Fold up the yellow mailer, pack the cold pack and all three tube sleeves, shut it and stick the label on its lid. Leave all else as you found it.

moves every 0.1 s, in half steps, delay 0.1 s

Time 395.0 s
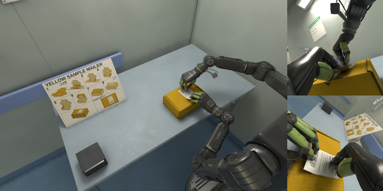C548 R558701437486599496406486470000t513540623i522548625m504549625r488551622l472553609e659662429 L568698419447547570545586476000t515461624i521450624m504445626r487440621l472451609e563719319

R500514497t502517493i500494497m500496498
R500516497t505532484i499485492m501491496
Rt507539476i497481488m501489494
Rt508536477i499480488
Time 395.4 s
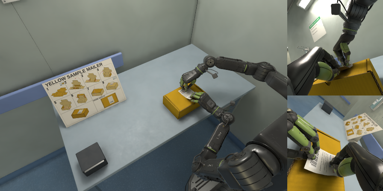C548 R558702437486599496406485470000t512545621i519549625m504548624r488551622l472553609e659662429 L569698419447547570545586476000t515461624i521450624m504445626r487440621l472451609e563719319

hold
Rt507534478i499478488
hold
Lt502495498i500504498
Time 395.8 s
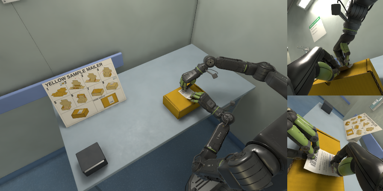C548 R558702437485599496406485470000t514547621i521550625m506549624r488551622l472553609e659662429 L569698419447547570545586476000t515461624i521450624m504445626r487440621l472451609e563719319

Rt507535479i498477488 L498494499t501498499i500501499m500501500
L497490500t500501500i500499500m500499500r500499500l500499500
Rt506528483i498481490m499492496 L496488499t500503500i500497500m500496500r500496500l500496500
Rt504520488i499486493m498494498 L496488499t500501500i500499500m500498500r500498500l500498500
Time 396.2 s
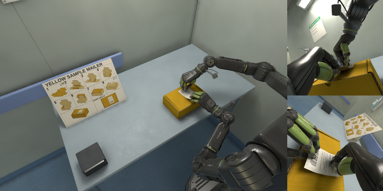C548 R559702437485599496406485470000t514548621i521550625m506549624r488551622l472553609e659662429 L568697419447547570545586475000t515462624i521449624m504445626r487440621l472450609e563719319

Rt502512493i500490496m498497499 L494490501t500503500i500497500m500497500r500497500l500497500
Rt502504497i503495499m500499501 L494492501t499506500i500492501m500493500r500494500l500494500
Rt502496500i504499500m500502502 L496492499t499511500i500488501m500491499r500494500l500484500
Rt500495501i500502501 L496492499i500491501m500495500r500499500l500488500
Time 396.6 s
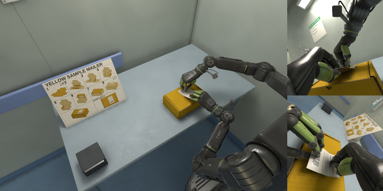C548 R558702437485599496406485470000t513546621i523549625m503549624r488551622l472553609e659662429 L568695420447547570545586476012t516467624i521443625m504438626r487434621l472444609e562718320

R501514498 Lt499512500i500491501m500495500r500498500l500492500
Rt501506498i499498499m500501502 L500494497t499511500i500493500m500495500r500497500l500492500
Rt503522490i498488494m500497499 L502494491t499510500i500493500m500494500r500495500l500492500
Rt506535479i497480489m501492496 L505494487t500508499i500494500m500495500r500495500l500492500
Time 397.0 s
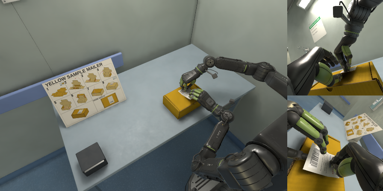C548 R558702437485599496406485469000t513544621i522549625m503548623r488551622l472553609e658662429 L567694420447547570545586476035t515482624i521432625m504431626r487430621l472430610e562718320

R503514500t507536478i497481489 L512494479t499507499i500495500m500496500r500495500
L517490472500500500500t499508499i500494500m500494500r500494500l500494500
Rt508530480i498481489 L515492474t500498501
Rm503491496 L515494471t500498501i500495500m500495500r500495500l501495500
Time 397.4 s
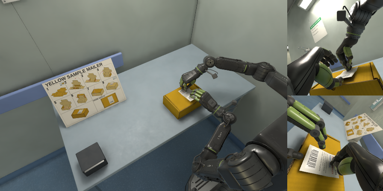C548 R558702437485599496406485470000t512551619i520547624m502549623r488551622l472553609e658662429 L569693415446547570544586476051t514490623i521424625m504424626r487424621l472422610e563719317

L516492470t500497501e501504488
Rt508529481i498480489m503490496 L513490467498500499500t500503500i500493500m500493500r500493500l500493500
Rt505523486i499484492m501491497 L489492471489506491500t500515500i500483500m500483500r500484500l500485497
Rt503517490i499488495m499494498 L465496473478512486500r500485500
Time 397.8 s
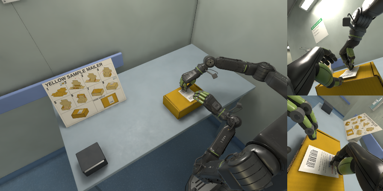C548 R558702437485599496406485470000t514550620i521547624m506550623r488551622l472553609e658662429 L572692409448549570545585474057t515489624i521417626m504417626r487416621l472413610e563720314

Rt502510494i500493498m497496500 L451496475475514483500
Rt503502498i504499500m499499502 L448498475475514480500l500498499
Rt502494501i505504502m500502503 L450498476475514480500
R500516503t500493501i502505502 L452498477475514480500e457490494
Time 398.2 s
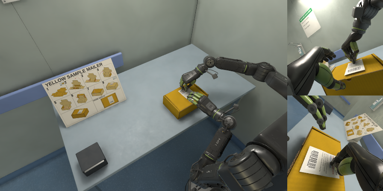C548 R558702436485599496406485469000t513548620i522546624m503549624r488551622l472553609e658662429 L563692403463568563553572454083t514502624i521404625m504404626r487404621l473405607e556720309

Rm499504503 L453498479474514482500e453486499
L452498483474514482500e456482504
Rt498495501i502504502 L456498498474514482500e461480518
Rt498494501 L459500516475514480500e464476536
